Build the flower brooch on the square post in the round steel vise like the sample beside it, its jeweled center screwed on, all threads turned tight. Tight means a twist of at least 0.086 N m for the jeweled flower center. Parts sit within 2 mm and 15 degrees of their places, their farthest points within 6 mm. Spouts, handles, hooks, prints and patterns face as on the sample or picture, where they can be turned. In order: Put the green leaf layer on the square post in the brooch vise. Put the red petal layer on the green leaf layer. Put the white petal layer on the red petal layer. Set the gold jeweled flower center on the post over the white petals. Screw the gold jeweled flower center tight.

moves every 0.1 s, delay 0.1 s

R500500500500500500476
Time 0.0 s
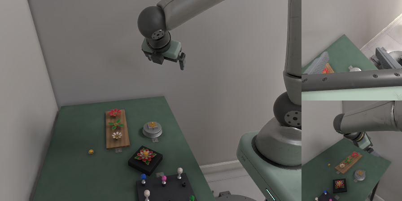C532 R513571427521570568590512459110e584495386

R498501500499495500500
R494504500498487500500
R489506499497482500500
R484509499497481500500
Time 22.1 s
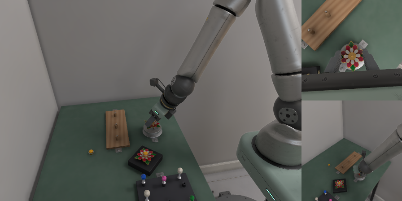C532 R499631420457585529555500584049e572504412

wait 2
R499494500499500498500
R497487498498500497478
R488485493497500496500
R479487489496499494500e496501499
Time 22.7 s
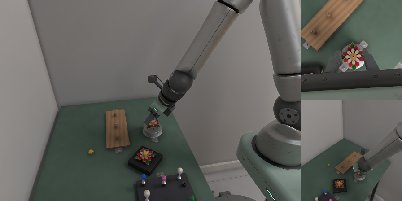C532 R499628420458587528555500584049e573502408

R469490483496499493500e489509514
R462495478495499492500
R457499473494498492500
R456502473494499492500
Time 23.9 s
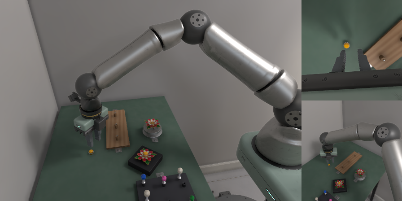C532 R447634391493600504551500586027e532539417

R494512496496499495500
R498505499
R500501500500500500500
hold
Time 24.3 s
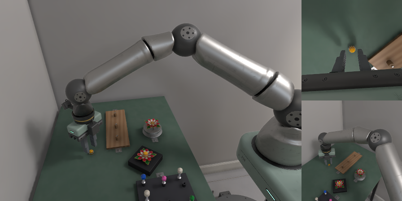C532 R445638390499600500550501587027e526549416

R500500500
R499504500
R498512501
R499514502500500499500
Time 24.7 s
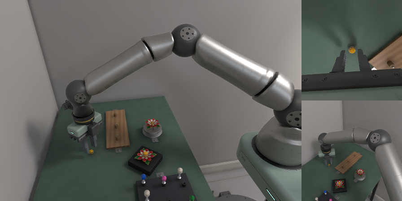C532 R444640390499600500550500587027e526549415

R500507501
hold
hold
R500500501500500500483
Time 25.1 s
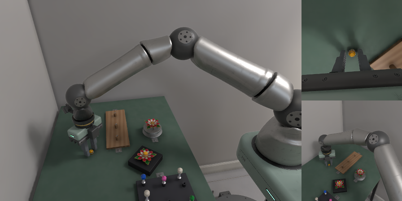C532 R444643390500600500550500587027e524551415

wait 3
R500500500500500500494
hold
hold
R500492500500501500500
R502483501500502500500
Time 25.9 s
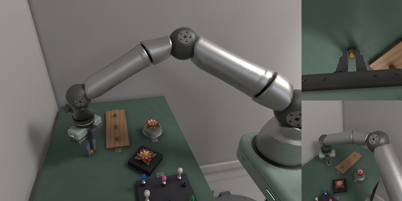C532 R444643390500600500550500587015e525551415

R510476505500503500500
R520473511500505500500
R532474517500506500500
R540478521500505500500
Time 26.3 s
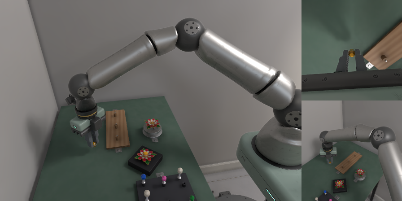C532 R447635392500600500553500585015e530543417

R545484524500505500500e538468521
R546488525500506499500
R547492526499506499500
R547494525500506499500
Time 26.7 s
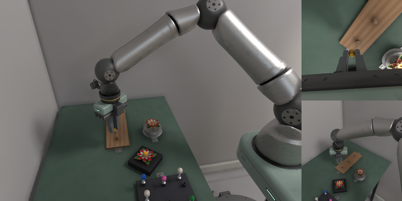C532 R465626401499600500560500580015e546528425

R547497526500506499500
R546500524500506500500
R542504523500506500500
R534506518500505499500
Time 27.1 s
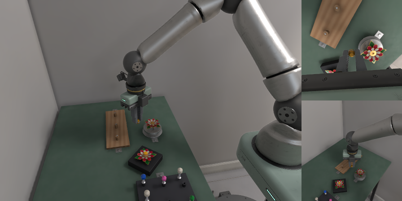C532 R489625413500600500568500573015e564517428

R523509513500505499500
R514510508500506500500
R506506503
hold
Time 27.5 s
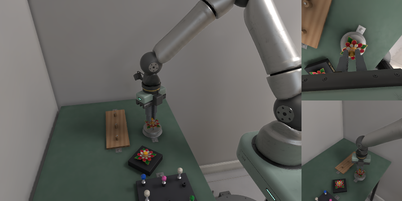C532 R500628419500600500574500567015e571514429

hold
hold
R500501500
R500503500
R500505500
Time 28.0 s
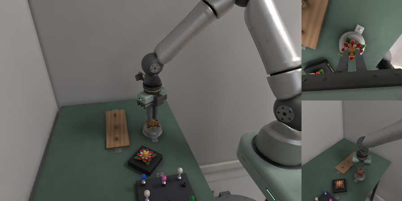C532 R500629419500600500575500566015e571514429

R500505500
R500504501
hold
hold
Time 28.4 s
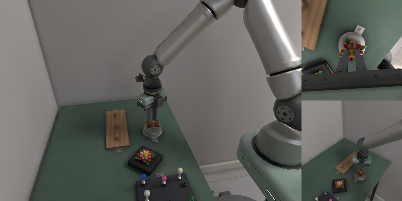C532 R500630419500600500575500566015e570515429

R499502500500522500500e497499495
R499502500500545500500
R499502500500552500500
R499502500500553499500
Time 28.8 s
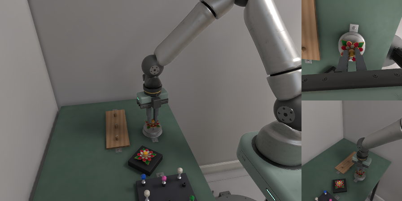C532 R501630420500600500596500529015e569513426

R499502500500553499500
R499502500501553500500
R499502500501554500500
R499502500500554500500
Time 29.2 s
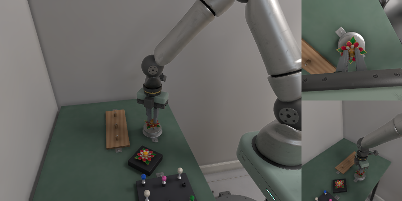C532 R501630420500600500588500452015e566510418

R499502500500553500500e494497487
R498502500500553500500
R498502500500554500500
R498502500501554500500
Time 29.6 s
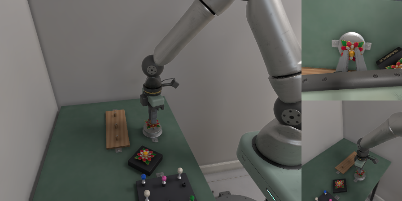C532 R501630419500600499526499404015e564508411

R498502500501553500500
R498502501500553500500
R498502501500553500500
R498502501501554500500e494499488
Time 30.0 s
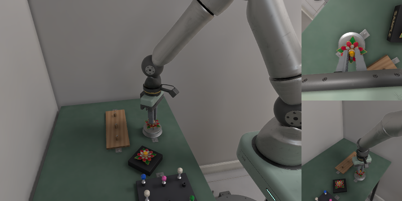C532 R501630419501600499449500414015e561507404

R498501501501554500500
R498501501501553500500
R499501501501553500500
R499501501501554500500
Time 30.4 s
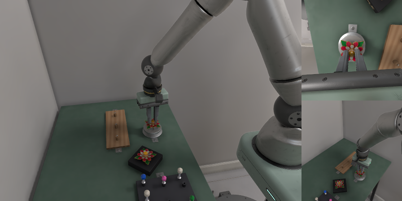C532 R501630419501600499403500477015e559506399

R499501501501554500500
R499501501501553500500
R499501501501553500500
R499501501501553500500e494502489
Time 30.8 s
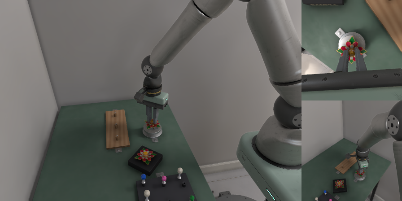C532 R501630419500600499416500554015e556506392

R499501501501553500500
R499501501500553500500
R499501501500554500500
R499501501501551500500
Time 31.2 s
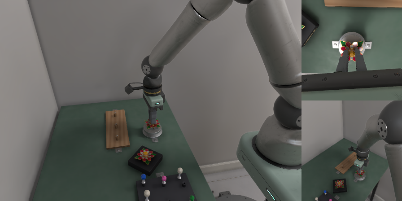C532 R500630419500600499480501598015e554507387

R499501501501538500500
R499501501500523500510
R499501500500511500507
R500501500501500500500
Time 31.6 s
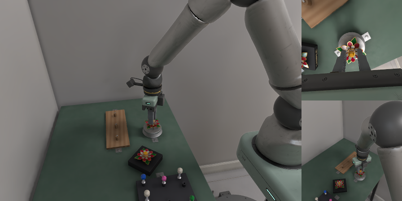C532 R500631420500600499529501596024e552508382

R500500500501478500500
R500500500500457500500
R500500500500448500500e507497518
R500500500500446500500
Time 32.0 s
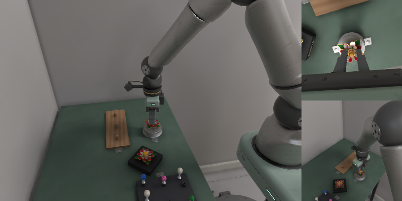C532 R500631420500600500487500599022e552507384

R500500500499447500500
R500500500499447500500
R500500501500446500500
R500500500500446500500
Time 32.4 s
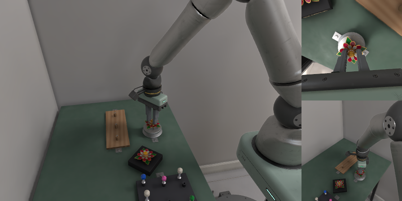C532 R500631420500600500419500558022e555506391

R500500499499447500500
R500500500499447500500
R500500501500446500500
R500500500500447501500
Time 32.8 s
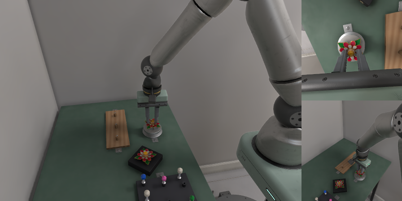C532 R500631420501600500402500480022e557506396

R501500500499447500500e507501517
R501500500500447500500
R500500500500447500500
R500500499500446500500
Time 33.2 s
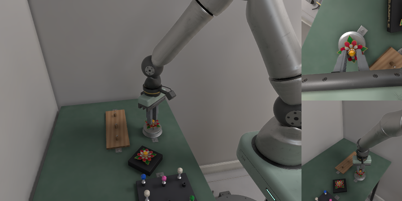C532 R500631420500600500447500415022e560506403

R500500500499446500500
R500500500499447500500
R500500501500447500500e506504518
R500500500500446500500
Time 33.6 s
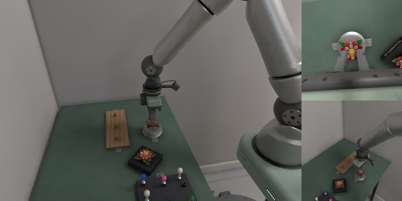C532 R500631419500600500525500403022e563507409

R500500500500446500500
R499500500500447501500
R500501500499447500500
R501501500499447500500
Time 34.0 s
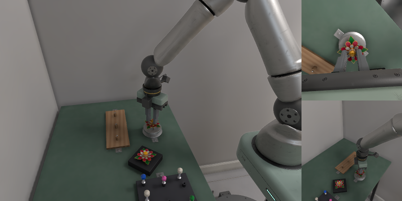C532 R500631419500600500583500444022e565509416

R500500500500447500500
R500500500500446500500e507509521
R500500500500447500500
R500500501499450501500
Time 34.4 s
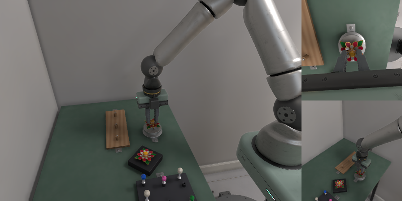C532 R500631420501600500595499532022e568513424

R500500499499462501500
R500500500500478500500
R500500500500490500500
R500500500500497500500
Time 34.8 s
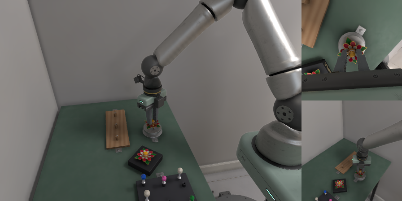C532 R500631419500600500569500573022e570516431

hold
R500500499500500500488
hold
hold
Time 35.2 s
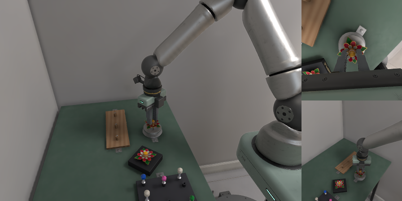C532 R500631419500600500568500574015e570516431

R500500500
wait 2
R500500500500523500490
R500500500500546500500
R500500500500553500500
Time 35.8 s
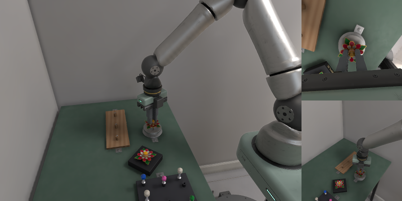C532 R500631419500600500577500563015e570515429

R500500500500553499500e494492483
R500500500500553499500
R500500500501553499500
R499500500501553499500
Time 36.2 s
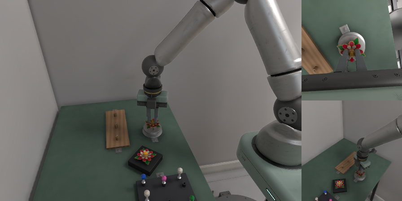C532 R501631419500600499597500477015e567511421

R499500500500553499500
R499500500500554500500
R499500500500554500500e494497486
R499500500500553499500
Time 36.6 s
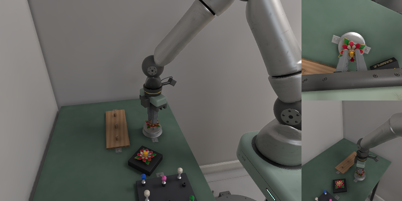C532 R501631419500600500559500419015e564508413

R499500500500553499500
R499500500500553500500
R499500500500553500500
R499500500500554500500
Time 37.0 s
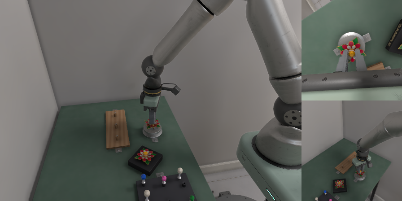C532 R501631419500600500482500402015e562507406

R499500500501553500500
R499500501501553500500e495500489
R499500501500553500500
R499500501500553500500
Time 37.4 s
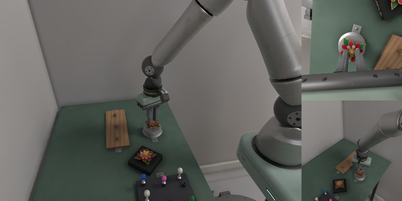C532 R501631419500600500411500455015e559506400

R499500501501553499500
R499500501501554499500
R499500501501553500500
R500500501501553500500
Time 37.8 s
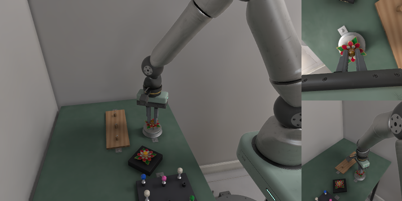C532 R501631419500600499406500534015e557506394

R500500501500553500500
R500500501500554500500
R500500501501554499500e494502488
R500500500501553499500
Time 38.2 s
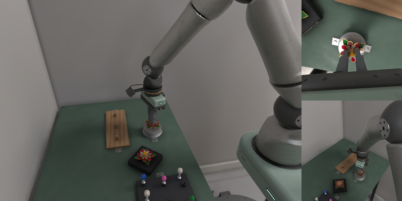C532 R501631419500600499451500587015e554507388

R500500500500551500500
R500500500500537500500
R500500500500522500510
R500500500500510500507
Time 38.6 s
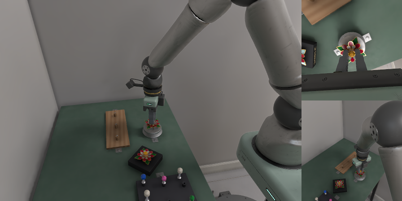C532 R500631419500600500524500597018e552508383

R500501500500499499500
R500501500500478499500
R500500500500458500500
R500499501500449501500
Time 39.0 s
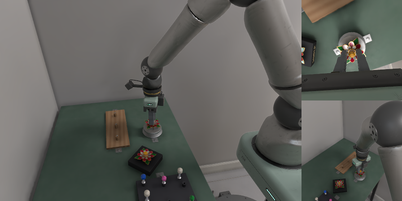C532 R500631419501600500515500599022e552508383

R500500500500448500500
R500500500500448500500
R500500500499448500500
R500500500499448500500e507499517
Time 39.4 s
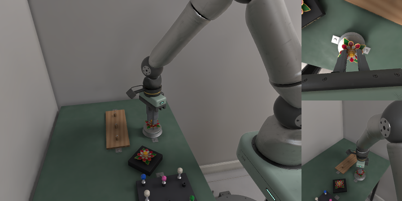C532 R500631419500600500433500574022e554507388

R500500500500448500500
R500500500500448500500
R500500499499447500500
R500500500499448500500
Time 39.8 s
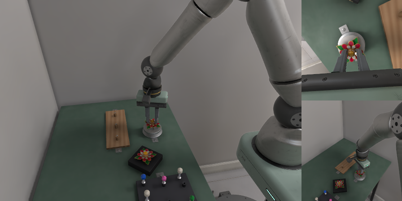C532 R500631419500600500400500504022e557506395

R501500500500448500500
R500500500500448500500
R500500500499448500500e506501517
R500500500499448500500
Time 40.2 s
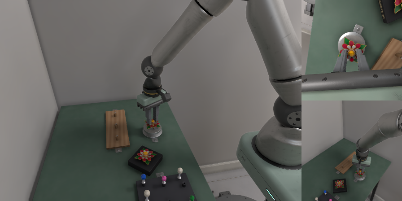C532 R500631419500600500428500431022e559506400

R500500501500448500500
R500500500500448501500
R500500500499448501500
R500500500500448500500
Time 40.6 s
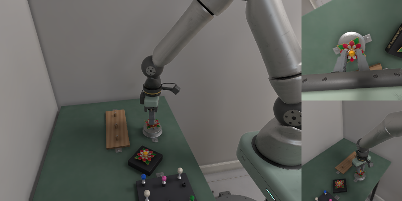C532 R500631419500600500499500400022e562507407

R500500500500448500500e505504517
R500500500500447500500
R500500501500448500500
R500500499500448500500
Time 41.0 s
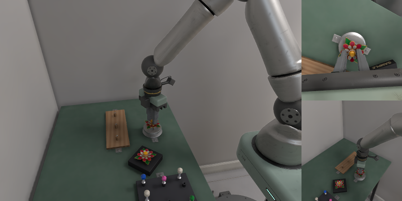C532 R500631420500600500571500430022e564509414

R500500500499448500500
R500500500499448500500e507508521
R500501500500448501500
R500500500500448501500
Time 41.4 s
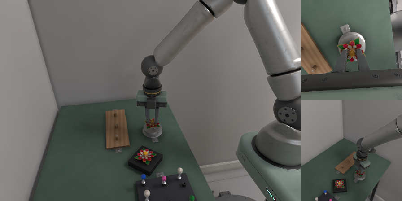C532 R500631419500600500600500501022e567511422

R500500500500450500500
R500500500500463500500
R500500500500478500500
R500500500500490500500
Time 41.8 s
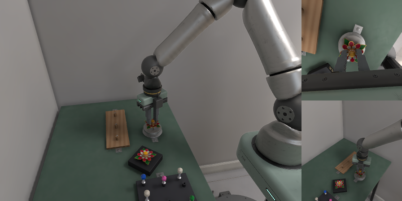C532 R500631419500600500579500561022e569514428

hold
hold
R500500500500501500487
hold
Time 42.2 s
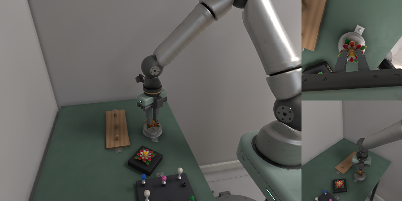C532 R500631419500600500576500565022e570515429

hold
hold
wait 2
R500500500500522500500
R500500500500544500500
